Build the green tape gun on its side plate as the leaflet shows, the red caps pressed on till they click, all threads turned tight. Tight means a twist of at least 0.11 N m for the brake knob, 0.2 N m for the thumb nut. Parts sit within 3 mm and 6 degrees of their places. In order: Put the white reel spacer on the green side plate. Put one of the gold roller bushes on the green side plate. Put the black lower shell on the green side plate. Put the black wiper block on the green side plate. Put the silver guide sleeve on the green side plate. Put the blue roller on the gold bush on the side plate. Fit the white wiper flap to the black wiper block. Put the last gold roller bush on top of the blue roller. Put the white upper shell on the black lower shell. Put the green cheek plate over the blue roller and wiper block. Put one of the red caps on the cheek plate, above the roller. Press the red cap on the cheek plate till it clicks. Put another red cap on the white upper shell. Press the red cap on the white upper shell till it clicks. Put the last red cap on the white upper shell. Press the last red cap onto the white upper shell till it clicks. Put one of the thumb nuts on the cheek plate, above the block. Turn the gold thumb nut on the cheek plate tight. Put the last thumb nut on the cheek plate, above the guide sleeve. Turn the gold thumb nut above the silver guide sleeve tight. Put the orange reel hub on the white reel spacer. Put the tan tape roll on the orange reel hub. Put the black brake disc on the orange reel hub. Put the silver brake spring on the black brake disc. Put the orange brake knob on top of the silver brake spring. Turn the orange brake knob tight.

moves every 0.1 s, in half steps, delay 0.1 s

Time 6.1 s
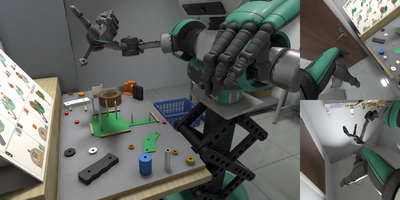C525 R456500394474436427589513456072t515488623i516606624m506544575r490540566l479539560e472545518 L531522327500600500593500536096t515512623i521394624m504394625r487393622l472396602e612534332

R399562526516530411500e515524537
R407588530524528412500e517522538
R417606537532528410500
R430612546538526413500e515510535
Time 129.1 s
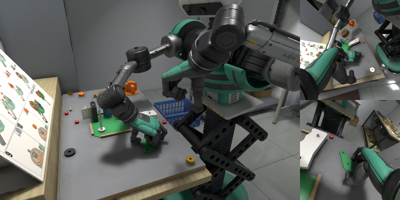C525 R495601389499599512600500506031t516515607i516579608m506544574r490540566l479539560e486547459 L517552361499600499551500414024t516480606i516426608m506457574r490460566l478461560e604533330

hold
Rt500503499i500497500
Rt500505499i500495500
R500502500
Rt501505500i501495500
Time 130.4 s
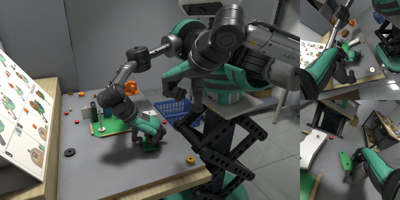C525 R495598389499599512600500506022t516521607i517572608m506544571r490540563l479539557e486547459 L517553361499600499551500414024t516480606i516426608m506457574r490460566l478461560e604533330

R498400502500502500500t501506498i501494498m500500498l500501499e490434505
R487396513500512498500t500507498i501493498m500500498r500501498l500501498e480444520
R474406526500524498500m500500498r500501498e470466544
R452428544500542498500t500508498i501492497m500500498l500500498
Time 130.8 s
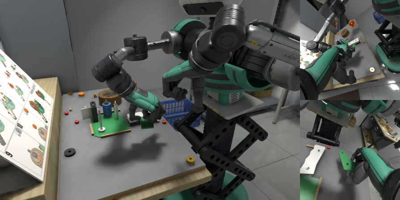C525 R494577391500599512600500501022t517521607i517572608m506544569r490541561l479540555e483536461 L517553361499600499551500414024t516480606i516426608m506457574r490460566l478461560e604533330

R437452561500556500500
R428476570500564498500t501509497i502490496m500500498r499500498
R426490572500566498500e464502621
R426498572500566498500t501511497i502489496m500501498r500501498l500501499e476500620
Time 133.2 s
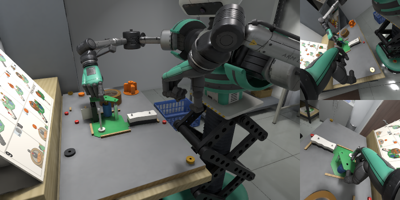C525 R450579431518598502519499402023t517521607i517572608m506545564r490543557l478541552e474537527 L517552362499600499551500414024t516480606i516426608m506457574r490460566l478461560e605533330

R500510500
R502512500t501513496i501487495m500500499r500501499
R502512500
R500508500
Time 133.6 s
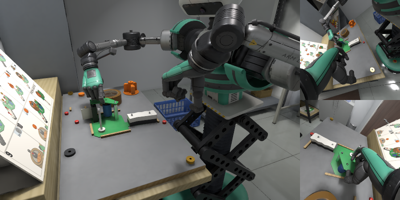C525 R451582431518598502519499402023t516521607i517572608m506545563r490543556l478541551e474539527 L517552362499600499551500414024t516480606i516426608m506457574r490460566l478461560e604533330

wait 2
Rt501510497i501490497
R500500500t500504499i500497499
R500498500t500499500i500501500
R500494500t500498500
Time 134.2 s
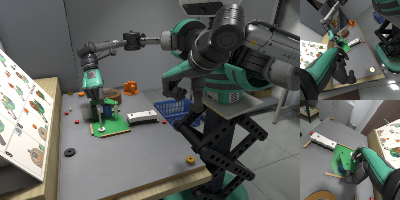C525 R450582431518598502519499402023t516521607i517572608m506545563r490543556l478541551e474539527 L517552362499600499551500414024t516480606i516426608m506457574r490460566l478461560e605533330

R500484500t500497500i500502500
R500478500t499496500i499505500m500500502r500499501l500499501
R500484500t499496500i499506500m500499505r500500503l500499504
Rm500498507r500499504l500499503
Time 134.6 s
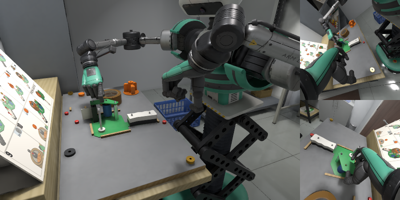C525 R450579431518598502519499402029t516517607i516576608m506545565r490543557l478541553e474538527 L517552362499600499551500414024t516480606i516426608m506457574r490460566l478461560e605533330

R500498500m500499508r500497505l501498504
Rm500500506r500498505l501499505
R502498498500502502500t500503500i500497500m500500504r500498506l501499505
R511492491499512508500t501508500i501492500m500500502
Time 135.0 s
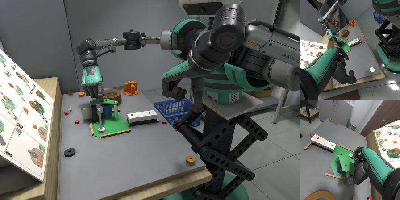C525 R450579431518598502519499402031t516515607i516579608m506543573r490540563l479539558e474538527 L517552361499600499551500414024t516480606i516426608m506457574r490460566l478461560e605533330

R521486484499522514500t502512499i502489500e508480523
R526488480499524516500t501503499i500499499e508476523
R526496480499524516500t501503498i501496498m500500499r500501498l500500499
R524508480499524514500t500498500i500497500m500500501r500501500l500501500
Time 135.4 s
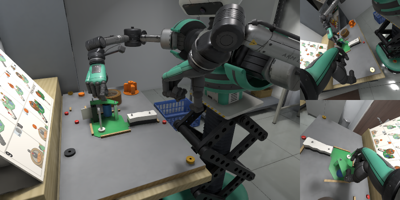C525 R454577428508600500504499400018t517524606i517571608m506543574r490540566l479539560e475534531 L517552362499600499551500414024t516480606i516426608m506457574r490460566l478461560e604533330

R520514482499520512500l500501500
R513516489499512508500t500502501m500500501r500500501l500500501
R506514497t500501500i500499500
R502512502t500506499i501495498m500500498r500500498l500500498
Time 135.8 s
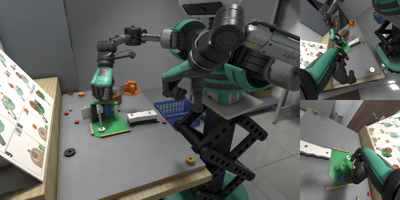C525 R457581424501600499492499400015t517525607i517567608m506543575r490541566l478539560e475533532 L517552361499600499551500414024t516480606i516426608m506457574r490460566l478461560e604533330

R500508502t500501500i500499500m500501500r500499500l501500500
R500504502t500502499i500498499m500500499l501500499
R502502504t500500501i499502501m500500501r500500501l500500501
R502502504
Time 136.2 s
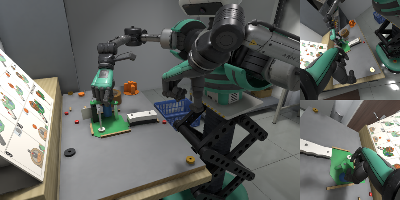C525 R457582425501600499492499400012t517527606i518565607m506544574r490540566l479539559e475534532 L517552362499600499551500414024t516480606i516426608m506457574r490460566l478461560e604533330

R502502502
R502504500i500501500
hold
R500504498t501499500
hold
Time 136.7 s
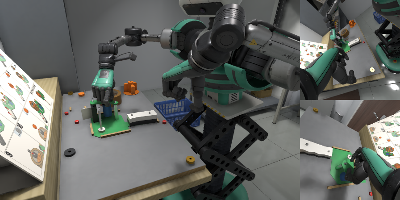C525 R458582425501600499492499400012t517528606i517567608m506543574r490540566l478539560e476534533 L517552362499600499551500414024t516480606i516426608m506457574r490460566l478461560e604533330

hold
hold
R500488500
R500476500t501500501
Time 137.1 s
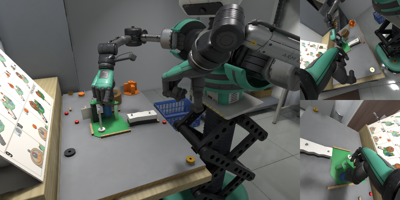C525 R458582425501600499492499400013t517527606i517567608m506543574r490540566l478539560e476534532 L517552362499600499551500414024t516480606i516426608m506457574r490460566l478461560e604533330

R500478500t500500501
hold
hold
hold
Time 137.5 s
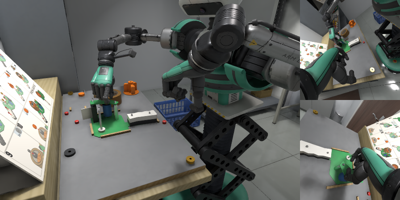C525 R458579425501600499492499400013t518527607i517567608m506543574r490540566l478539560e476533533 L517552361499600499551500414024t516480606i516426608m506457574r490460566l478461560e604533330

R506490504502508500500t499494500i499506500
R511482507502516500500
R515486509500520500500
R515498509500520500500e507488513
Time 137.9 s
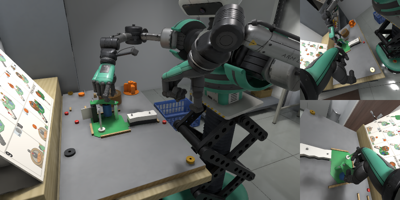C525 R460577426501600499482499402021t517522607i517572608m506543574r490540566l478539560e477531534 L517552361499600499551500414024t516480606i516426608m506457574r490460566l478461560e604533330

R511512509500516500500e505494508
R507522507500512500500e503500506
R504526504
R502522502500502500500
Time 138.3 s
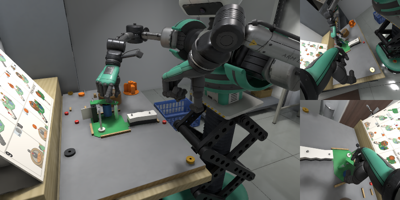C525 R461580428501600499474500404022t517521607i517573608m506543574r490540566l478539560e477531536 L517553362499600499551500414024t516480606i516426608m506457574r490460566l478461560e604533330

R502516502
R502508504
R501504506
hold
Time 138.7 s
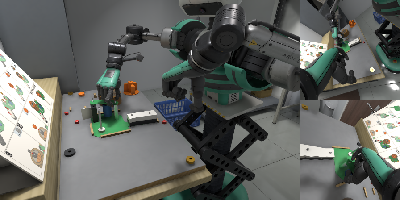C525 R461583429501600499473500404022t517521607i517573608m506543574r490540566l478539560e478532537 L517552362499600499551500414024t516480606i516426608m506457574r490460566l478461560e604533330

R502502504
R504502504
hold
R502502502
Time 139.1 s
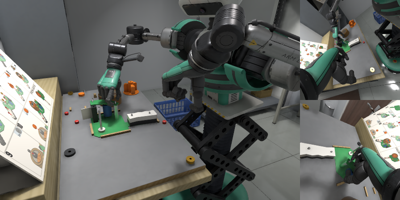C525 R462584429501600499473500404022t517521607i517573608m506543574r490540566l478539560e478532537 L517552361499600499551500414024t516480606i516426608m506457574r490460566l478461560e604533330

hold
R500500502
hold
hold
R494472499t500499500i500501500
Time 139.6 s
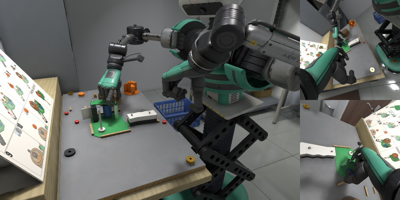C525 R462584430501600499473500404022t517521607i516573608m506543574r490540566l478539560e478532538 L517552361499600499551500414024t516480606i516426608m506457574r490460566l478461560e604533330

R482448496500504500500
R457444492500508500500
R431456486500512500500
R415476481500516500500e483486460
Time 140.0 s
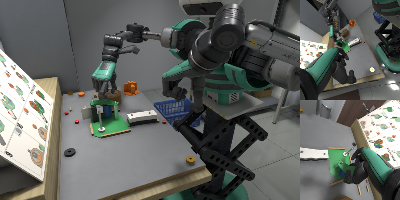C525 R455574429501600499469500405023t517520607i516574608m506543574r490540566l478539560e478530536 L517552362499600499551500414024t516480606i516426608m506457574r490460566l478461560e604533330

R407494480500518500500
R405506480500518500500
R407518482500516500500
R419540483500514502500
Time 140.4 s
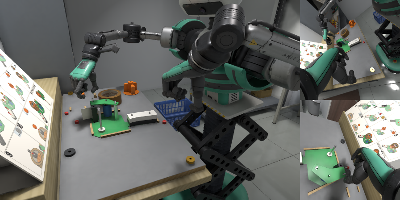C525 R436573424502600500458500409023t517520607i516574608m506543574r490540566l478539560e474529528 L517552362499600499551500414024t516480606i516426608m506457574r490460566l478461560e605533330

R435562486500512502500e489520465
R458580492500508502500e492526475
R478586496e495530484
R494574497500502502500
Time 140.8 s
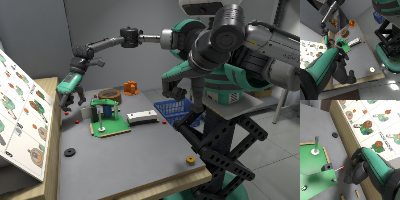C525 R424587421502600500451501413023t517520607i516574608m506543574r490540566l478539560e471533520 L517553361499600499551500414024t516480606i516426608m506457574r490460566l478461560e604533330

R500554500
R502528502
R502510500
R500500500
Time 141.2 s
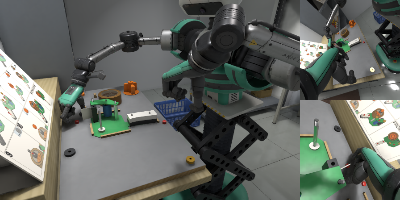C525 R423597421501600499451500413023t517520607i516574608m506543574r490540566l478539560e471538518 L517552362499600499551500414024t516480606i516426608m506457574r490460566l478461560e605533330

hold
R500502500t500503500i500497500
R500510502498500502500t501509499i501492500
R500518502t501512499i502488500
R500522502t501510500i502488500
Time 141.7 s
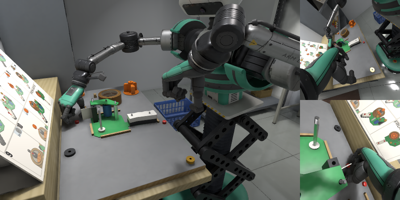C525 R423599421500600499451499413013t517527606i517567608m506543574r490540566l478539560e471539519 L517552361499600499551500414024t516480606i516426608m506457574r490460566l478461560e605533330

R502520500i501490500
Rt500503500i500495500
R500502500t500497500i500499500
Rt500496499i501497498m500500498r500500499l501500499
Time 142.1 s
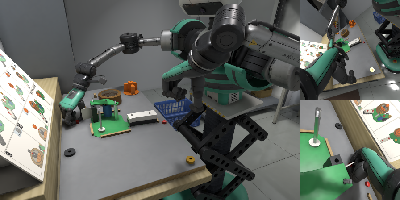C525 R423601421500600498451499413005t517532607i518560608m506543574r490540566l478539560e471540519 L517552361499600499551500414024t516480606i516426608m506457574r490460566l478461560e605533330

Rt500499497i501494496m500500497r500500497l501500497
Rt500503497m500500497
Rt501505498i501494498m500500497r500500497
Rt501506499i501494499m500500497r500500497l501500498
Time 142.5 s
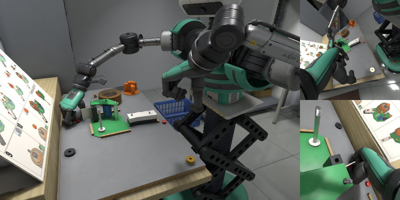C525 R423601421500600499451499413005t518530605i519557606m506543571r490540563l479539557e471540519 L517552362499600499551500414024t516480606i516426608m506457574r490460566l478461560e605533330

R500494500t500506498i501493498m500500497l501500498
R500474500i501492497m500500497r500500497l500500498
R500448500m500500497r500500497l500500498
R504420502500502500500
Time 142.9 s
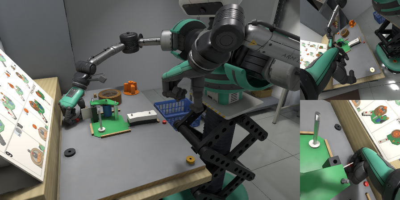C525 R423596421500600499451499413003t518533606i518558608m506543567r490540560l479539555e471538519 L517552361499600499551500414024t516480606i516426608m506457574r490460566l478461560e605533330

R512406503i502491496m500500497r500501497l500501498e501456510
R527408510502506500500
R549420518502512498500
R570444526500518498500i501491495m500501498r499501499l500501498
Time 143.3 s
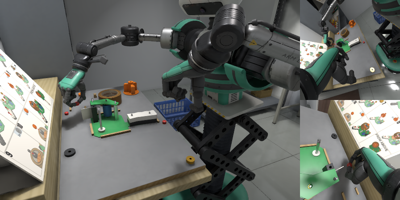C525 R429577424500600499446499416003t518533606i519558609m507543564r491541557l479540553e473530524 L517552361499600499551500414024t516480606i516426608m506457574r490460566l478461560e604533330

R585470533500522498500
R593490534500524498500e522482550
R590502532500522498500r500502499
R566518524500516498500
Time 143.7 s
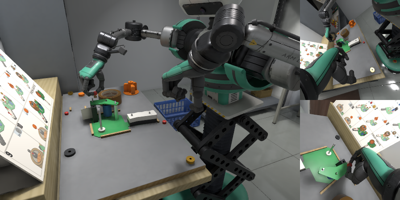C525 R447574431500600498433499426004t518533606i518558608m507544563r490542556l478541551e477526535 L517552362499600499551500414024t516480606i516426608m506457574r490460566l478461560e605533330

R539532513502510498500
R518526506
hold
R500502500
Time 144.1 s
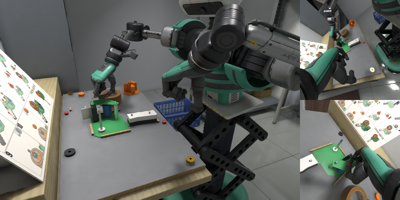C525 R453578433501600499430500429004t518533606i518558608m507544563r490543556l478541551e478528536 L517553361499600499551500414024t516480606i516426608m506457574r490460566l478461560e605533330

hold
hold
hold
R498506500500500502500
R498512500
